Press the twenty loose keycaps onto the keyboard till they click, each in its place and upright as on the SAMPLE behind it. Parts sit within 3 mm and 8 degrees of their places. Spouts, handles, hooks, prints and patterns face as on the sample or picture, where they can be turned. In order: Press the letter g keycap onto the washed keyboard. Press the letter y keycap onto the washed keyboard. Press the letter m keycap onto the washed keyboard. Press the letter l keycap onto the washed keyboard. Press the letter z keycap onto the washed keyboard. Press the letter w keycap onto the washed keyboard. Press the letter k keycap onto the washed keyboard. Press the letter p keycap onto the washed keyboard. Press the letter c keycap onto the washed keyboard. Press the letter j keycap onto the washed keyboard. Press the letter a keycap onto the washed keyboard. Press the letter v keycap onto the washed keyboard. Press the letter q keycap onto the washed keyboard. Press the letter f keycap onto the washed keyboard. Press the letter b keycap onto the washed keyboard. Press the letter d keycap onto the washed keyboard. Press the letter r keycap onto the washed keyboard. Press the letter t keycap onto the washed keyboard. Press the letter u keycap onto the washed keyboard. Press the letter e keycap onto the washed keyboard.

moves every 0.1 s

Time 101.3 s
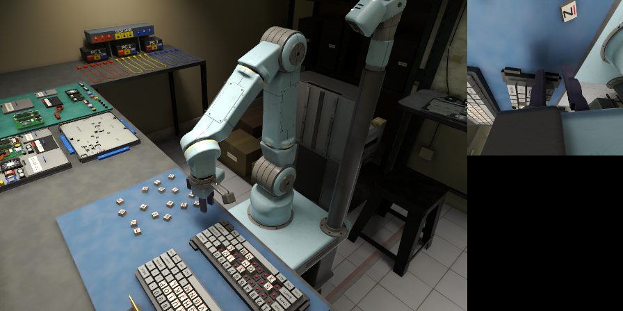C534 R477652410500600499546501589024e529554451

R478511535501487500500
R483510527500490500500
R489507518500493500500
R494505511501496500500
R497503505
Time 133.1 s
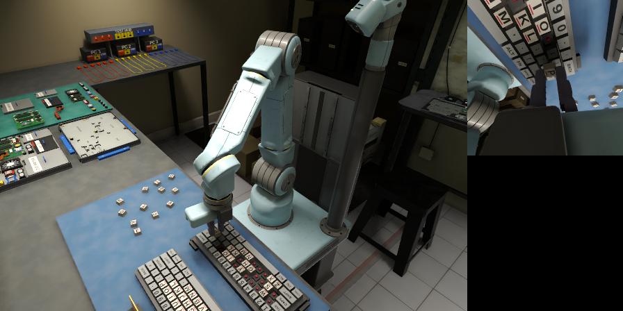C534 R490649384500600500415500448015e525554444

R508507481499489500500
R505505489499494500500
R502502495500497500500
hold
hold
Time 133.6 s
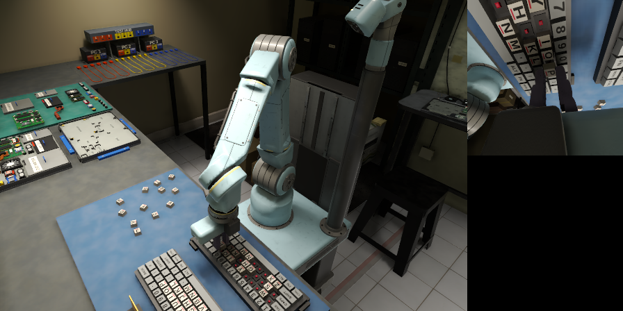C534 R492651378499600500422500438015e522555439

hold
R500504501
R500508501
R500508500
R500505500
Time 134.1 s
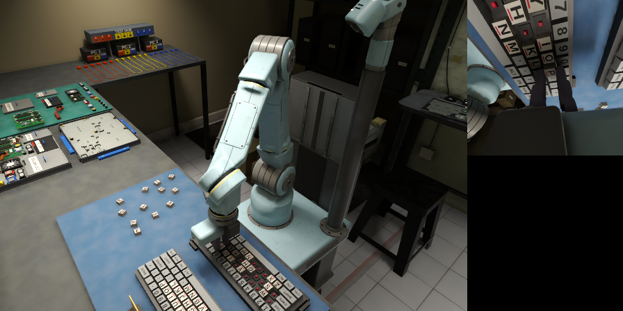C534 R492653378500600500422500438015e521555438

R500503500
R500502500500500500505
hold
hold
hold
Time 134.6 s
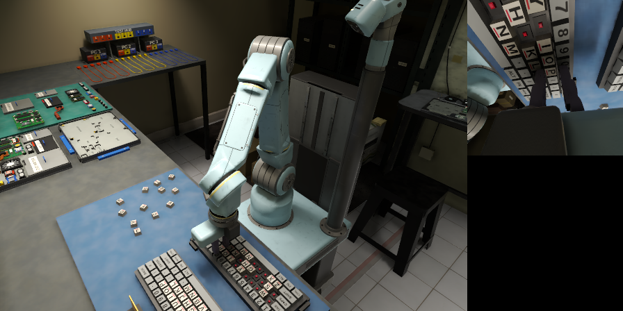C534 R492654378500600500422500438020e521555438

hold
R500499500
R501498501
R500497500
R499497499500500500480
R496498497
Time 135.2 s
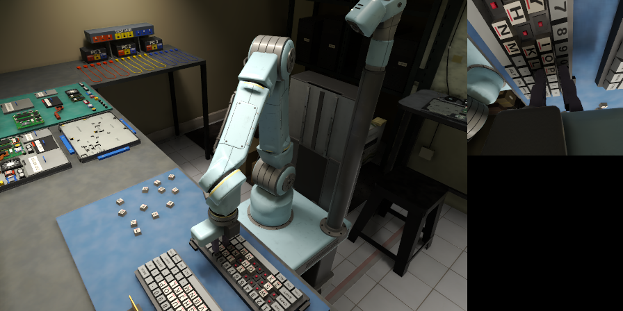C534 R492653378500600500422500438019e521555439

R495500496
R496503497
R499505499
R500509500
R500511500
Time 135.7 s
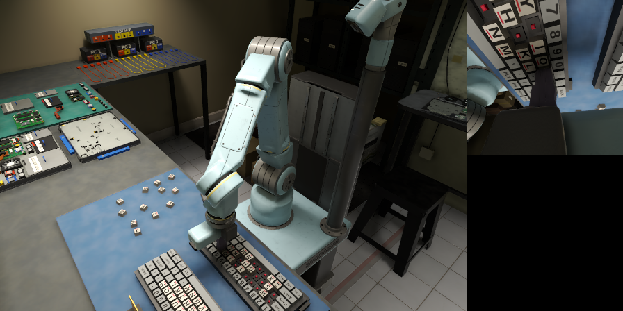C534 R491655377499600500422499438000e519556437

R500511500
R500511500500500499500
hold
hold
R500499500
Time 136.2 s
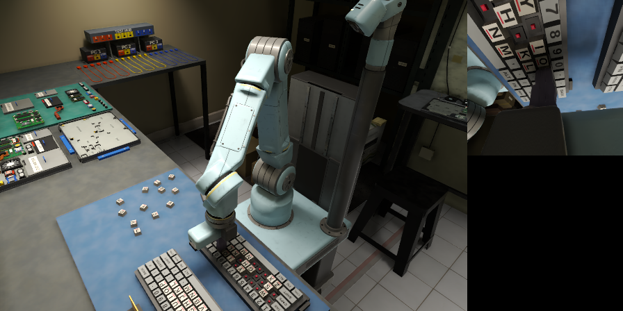C534 R491655377500600500422500438000e519556437

R500489500501500500518
R497487503
R492492506500501500500
R483497512500502500500
R477498518500502500500
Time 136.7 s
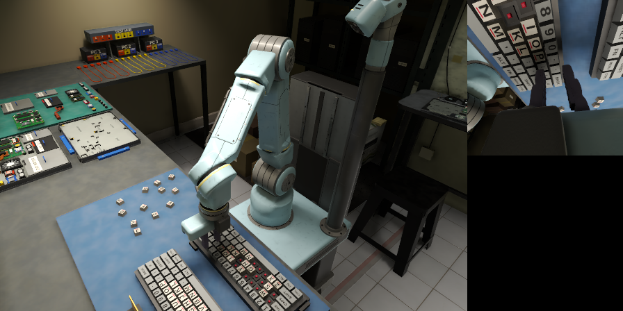C534 R486651381500600500421500439024e521555440

R469499524500503500500
R465499527500504500500
R462500529500504500500
R462500529500503500500
R462502529500503500500
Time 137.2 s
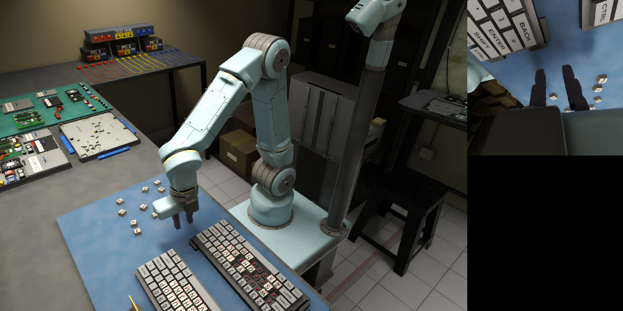C534 R466650396500600500417500445024e518555442

R462503529500504500500
R462506528500504500500
R464509527500503500500e478504502
R469511523500503500500
R477510518
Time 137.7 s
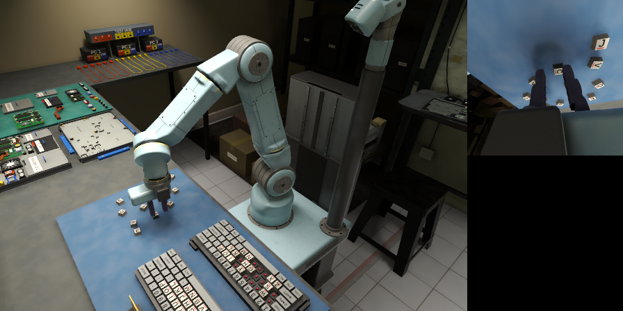C534 R447655410501600500413501450024e507557443

R485508512500501501500
R491504507500501501500
R496502503
hold
R500500500
hold
R500501500
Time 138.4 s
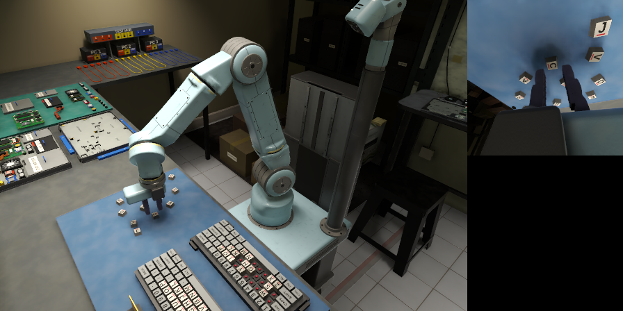C534 R444656413500600500413500451024e504558443

R500505500
R500509499
R500509499
R500506500
R500504500
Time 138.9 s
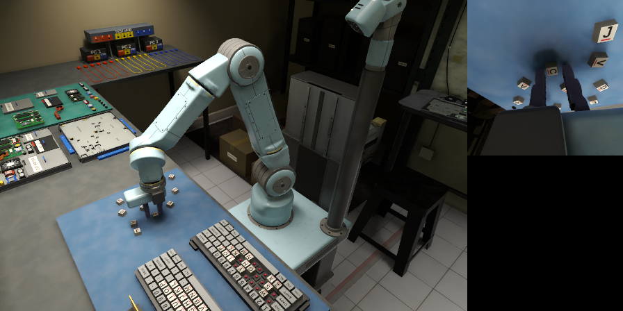C534 R444660413500600500413500451024e502559442

hold
hold
R500500500500500500488
hold
hold
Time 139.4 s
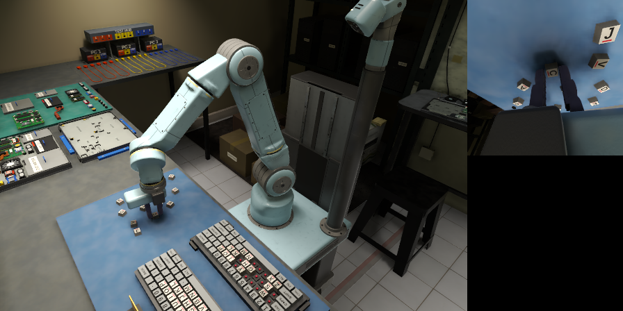C534 R444660413500600500413500451020e502559442

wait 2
R500500501500500500497
hold
R500496500
R501492499
R505484497
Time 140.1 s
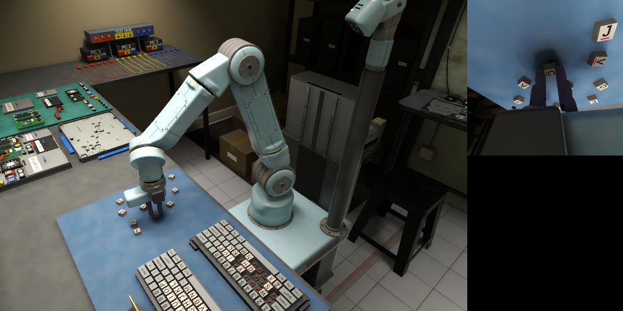C534 R444659413500600500413500451015e503559442

R510479493
R519478487500499500500
R527480481500498500500
R536486475500498500500
R541492471500498500500
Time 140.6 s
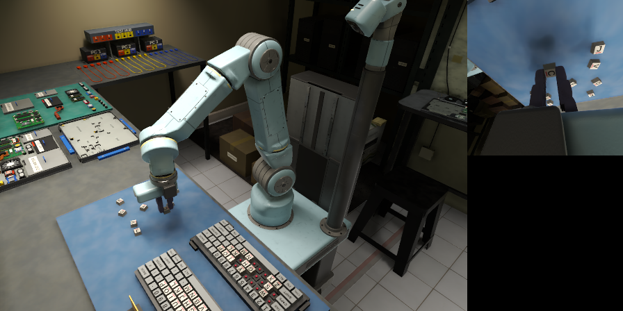C534 R456648405500600500414499449015e514556444

R544497469500497500500
R545499469500497500500
R545500469500497499500
R545500468500497499500
R544500469500498500500
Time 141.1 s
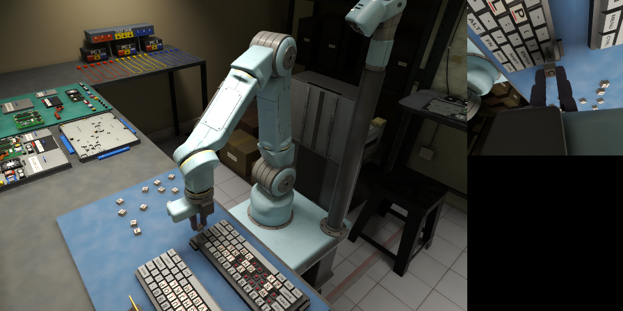C534 R480647388500600500417500444015e522555444

R544500469500498500500
R544500469500497500500
R545501468500497500500
R544502470500497500500
R541503471
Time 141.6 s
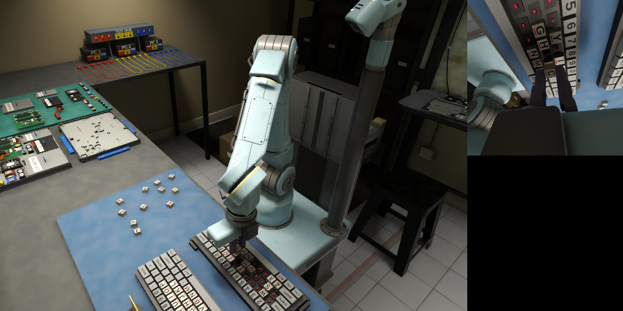C534 R502648372499600500420500441015e523555438

R535506475500498499500
R528508480
R519507487
R511505492499499500500
R505502497
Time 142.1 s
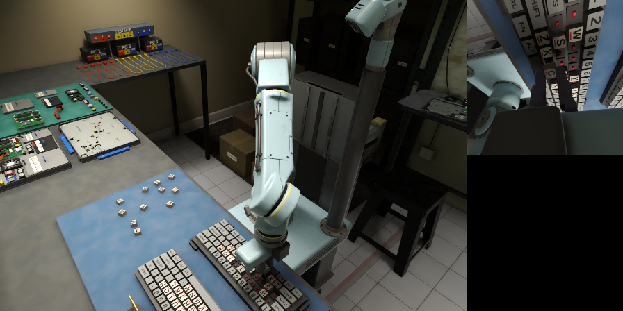C534 R518651361500600500421500438015e521557431

R501501499
hold
hold
R500504500
R500508499
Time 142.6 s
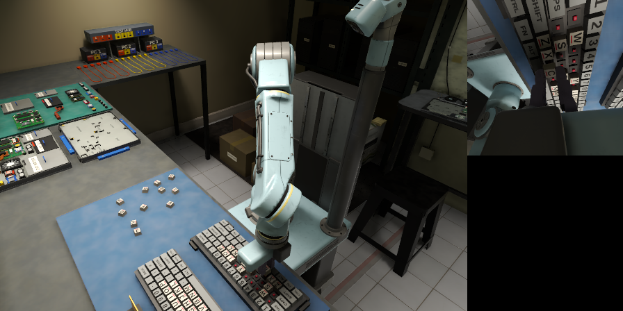C534 R518651361500600499421500438015e521557430

R500508499
R500505500
hold
R500502500500500500505
hold
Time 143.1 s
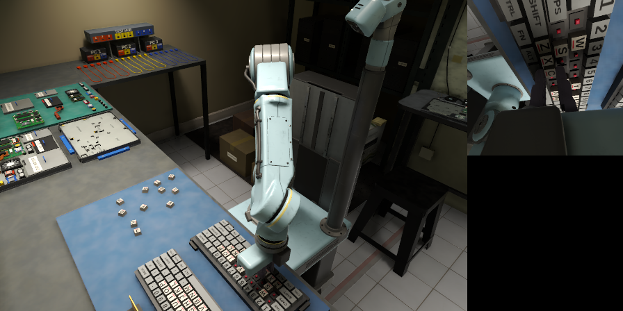C534 R518654361500600500421500438016e520558428

hold
hold
R500500500
R501499500
R501498501
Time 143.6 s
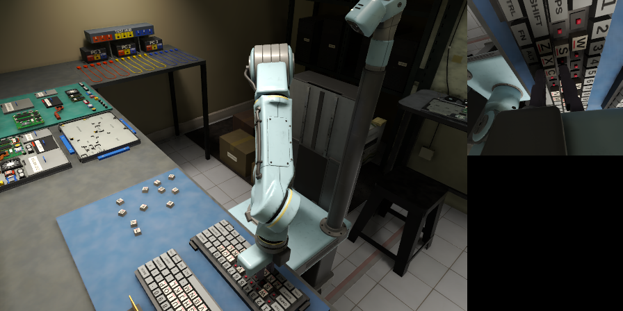C534 R518654361500600500421500438020e520558428

R500497500
R499497499500500500480
R496498497
R494500497
R495503498
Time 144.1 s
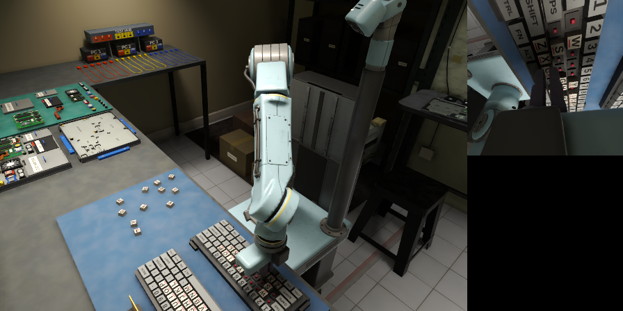C534 R517653360500600500421500438006e520558428

R499505499
R500509499
R500512500
R500513500
hold
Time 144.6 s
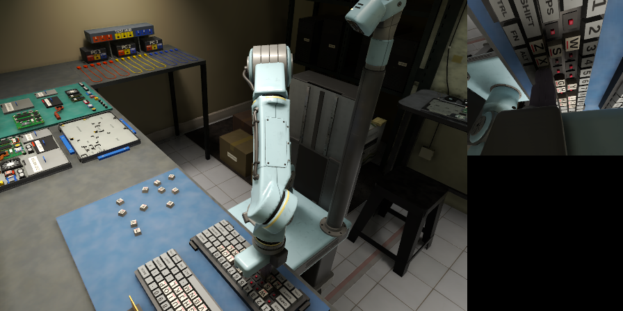C534 R517655360500600499421499438000e519558427

hold
R500500499
R499489500501500500518
R496487502
R490492505500501500500
R480497509
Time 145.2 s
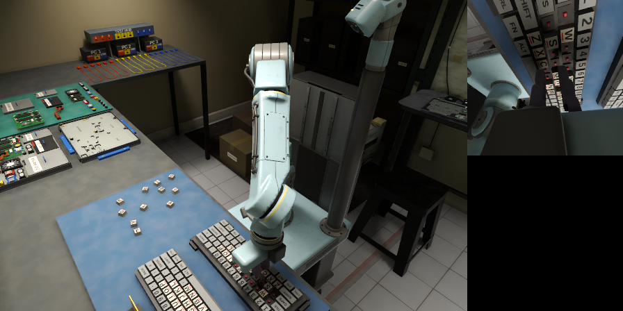C534 R515651361500600500421500439023e520557430

R470498514500502500500
R460499518500503500500
R454499521500503500500
R451499523500503500500
R451500523500503500500
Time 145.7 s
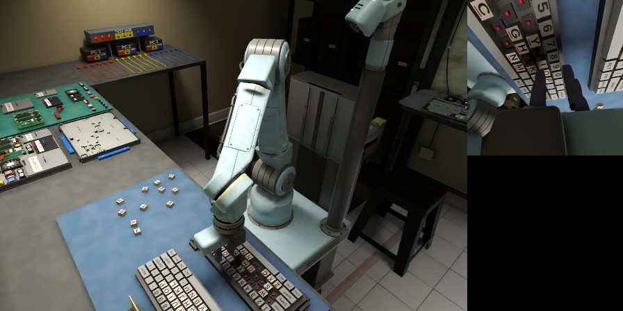C534 R493650371500600500418500442024e518556436

R451501522500503500500
R452501522500503500500
R452500522500503500500
R450500522500503500500
R451502522500503500500
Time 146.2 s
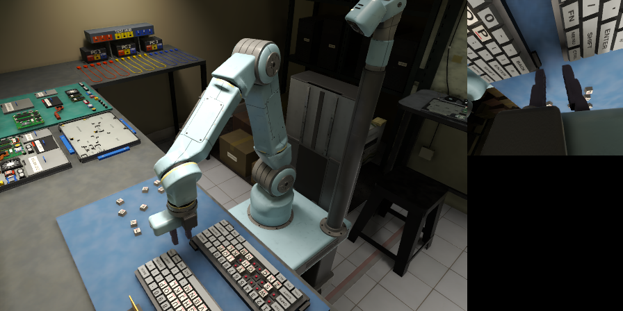C534 R466650383500600500415500447024e510557437

R451504522500503500500
R452506522500503501500
R454509521
R462510518500502500500
R470509514500502500500
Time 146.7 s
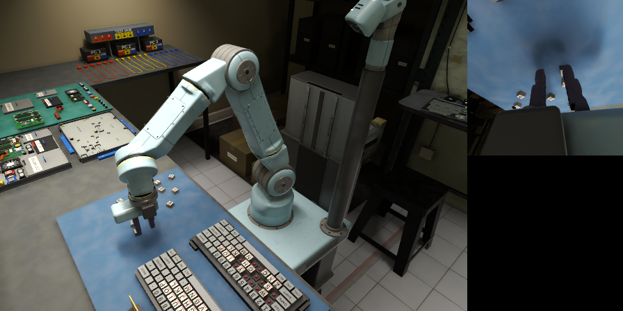C534 R441654395500600500413500451024e497561437

R480507509
R488505505
R494502502
R498500501500501500500
hold
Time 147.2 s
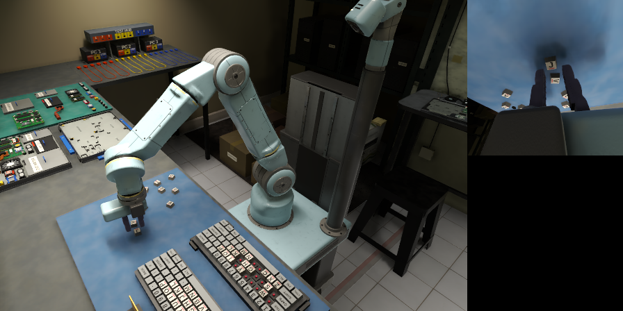C534 R435656397500600500412500452024e493563437

hold
R501505499
R501510499
R500510500
R500507500
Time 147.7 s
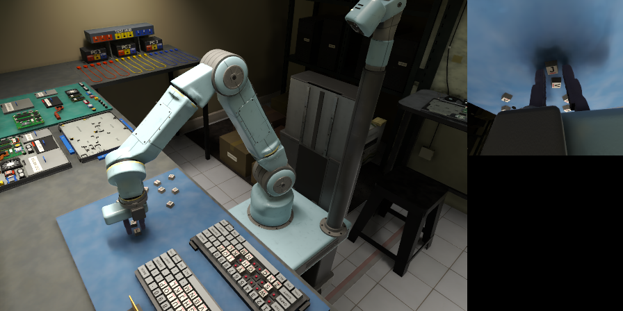C534 R435659397500600500412500453024e492564436

R500504500
R500502500500500500488
hold
hold
hold
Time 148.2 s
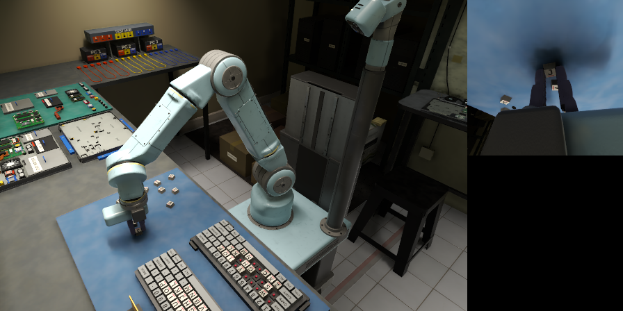C534 R435660397500600500412500453015e491564436

hold
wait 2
R500497500
R501492500
R505484498500502500500
R510478496500506500500
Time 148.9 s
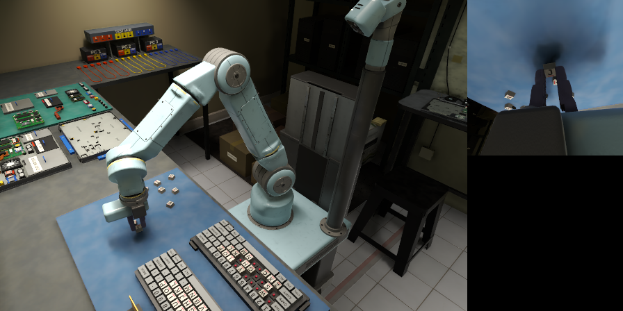C534 R437655397500600500411500455015e493563436

R520477492500512500500
R529481488500517500500
R538486483501522500500
R544492481501526500500
R547496480500528500500
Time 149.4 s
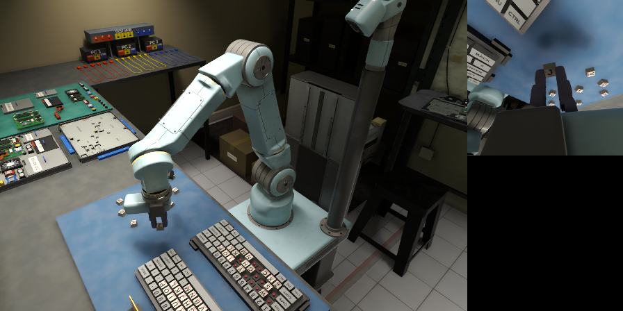C534 R456647389500600500400500492015e507558437

R547499481500528500500
R548500480500528500500
R548500480500528500500
R547500480500528500500
R546501480501528500500
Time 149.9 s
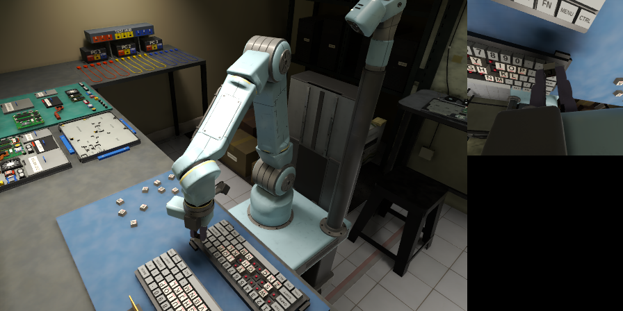C534 R481647378499600500410500543015e518556438

R547502480501528500500
R544503482500526499500
R538506484500523499500
R530509487500518500500
R520508491500512500500
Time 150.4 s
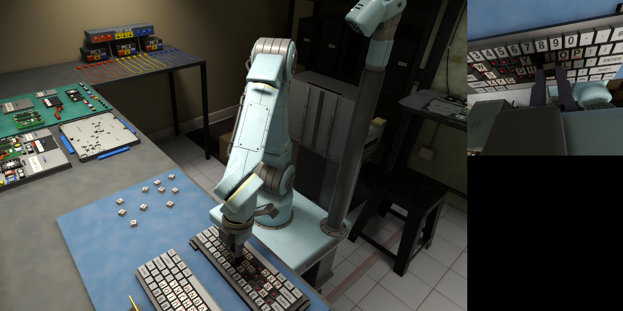C534 R502650369500600500435500576015e522556435

R512504496500507500500
R505502498
R501501499500501500500
hold
hold
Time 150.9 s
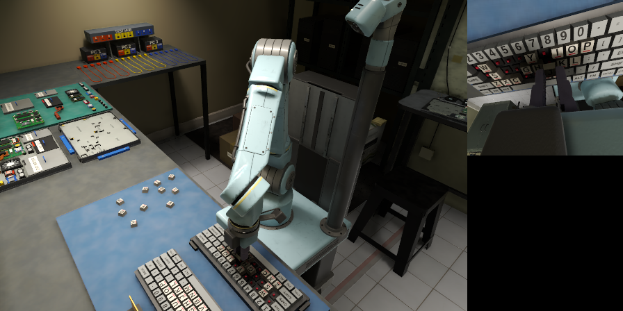C534 R504651368500600500438500579015e522556434

R500504500
R500507500
R500507500
R500505500
R500504500
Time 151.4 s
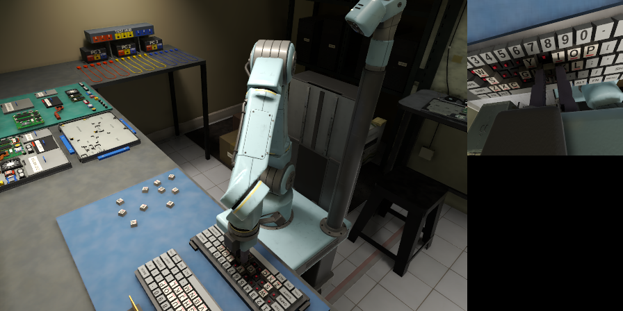C534 R504654368500600500438500579015e521556433

R500502500500500500505
hold
hold
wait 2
R501499499
R501498499
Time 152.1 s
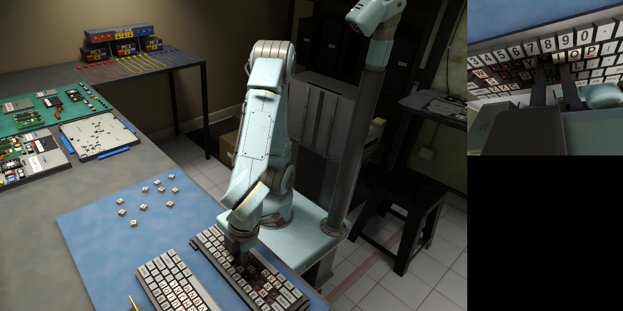C534 R504654368500600500438500579020e521556433

R500497500
R499497501500500500480
R497498503
R496500505
R497503504
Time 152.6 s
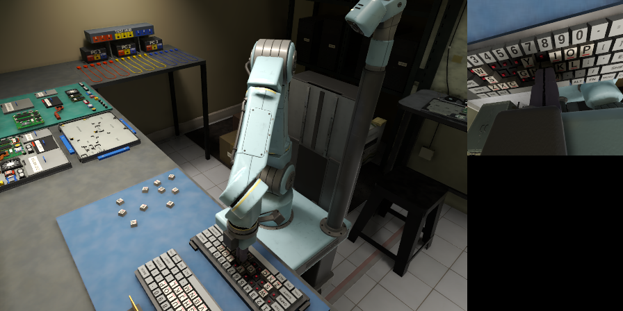C534 R503653369500600500438500579000e522556434

R499505502
R500509501
R500511500
R500512500
hold
hold
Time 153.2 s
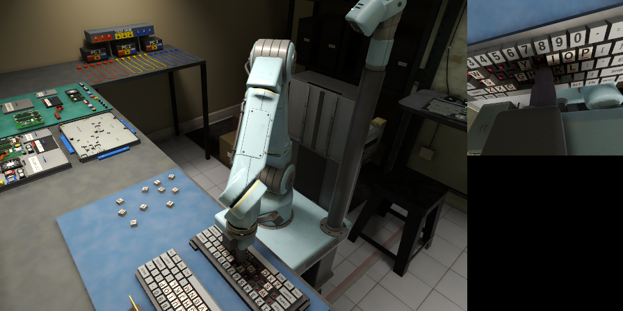C534 R503655370499600500438500579000e521556433

R500499501
R500489501500500499518
R497487504500502500500
R492492508500505500500
R484497514500510500500
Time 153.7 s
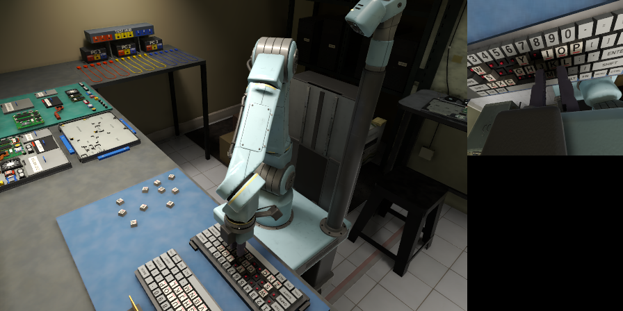C534 R501651371500600500441500581023e523556436

R477497521500514500500
R470498529500519500500
R466500533500522500500
R463500536500523500500
R464500535500523500500
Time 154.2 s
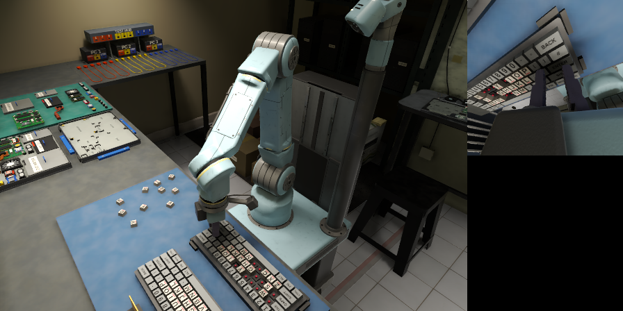C534 R485650387500600499473501596024e524554443

R464500535501524500500
R463501535501524500500
R463502535500523500500
R463503535500523501500
R464506534501523501500
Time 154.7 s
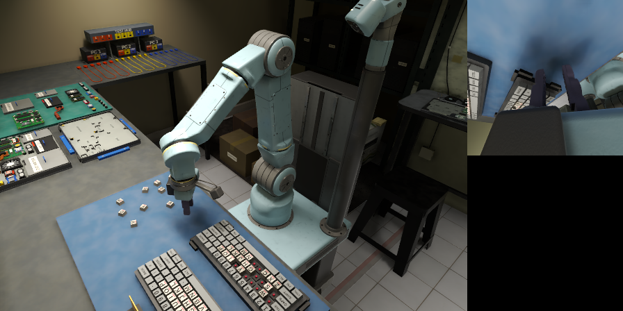C534 R465651406500600499517501598024e520555446

R465509533501522500500
R470510528500518500500
R477510522500514500500
R485508514500510500500
R491505509500506500500
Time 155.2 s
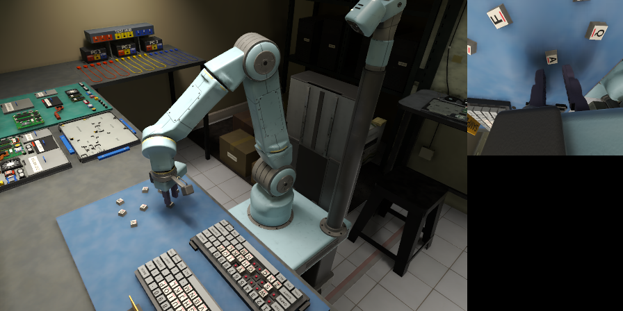C534 R450656420501600500547500588024e511556444

R496502504
hold
hold
hold
R500505500
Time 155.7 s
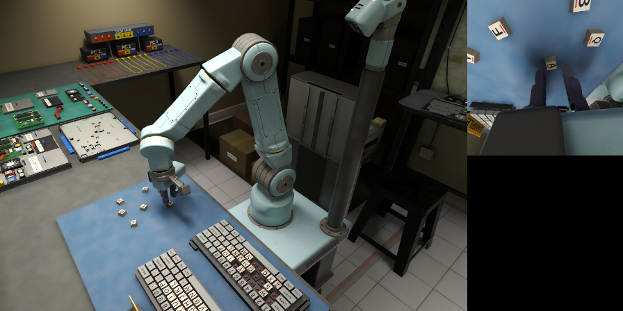C534 R449656421500600500548500588024e511556443

R500509500
R500509500
R500507500
hold
R500501500500501500488
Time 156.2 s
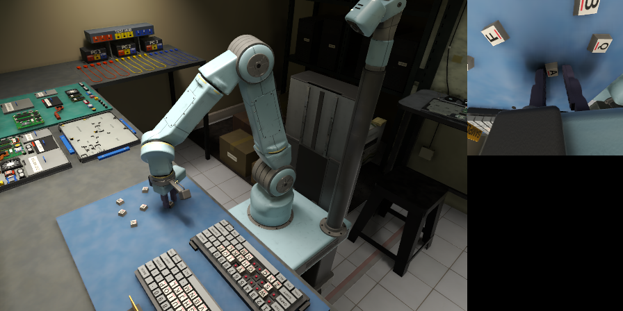C534 R449660421500600500549500587024e508557442

hold
R500501500
hold
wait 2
R500500500
R500497500
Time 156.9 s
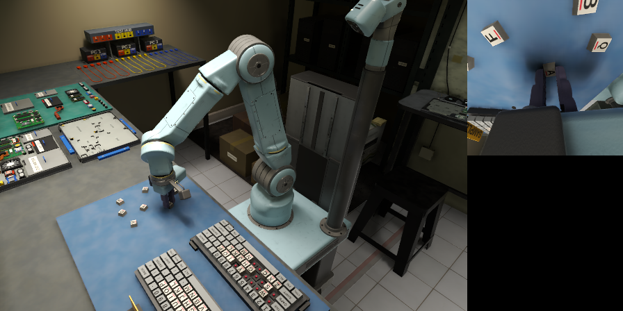C534 R449660421500600500549500587015e508557442

R501492499500499501500
R503485497500496501500
R507479493500492500500
R513478487500486499500
R519480481500479500500
